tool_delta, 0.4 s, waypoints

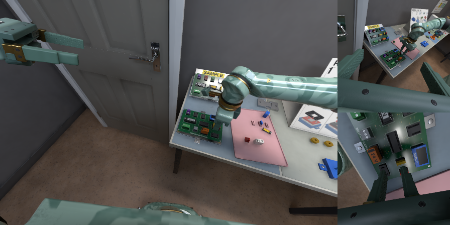R 199 441 283, 0 100 -1, 41 1 91, 27. L -212 141 288, 88 37 30, 37 -16 -91, 110. Base. Camera 514, 0 79 61, 100 0 0

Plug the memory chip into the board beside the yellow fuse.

R364562501500500522500 L500500500 B500500500
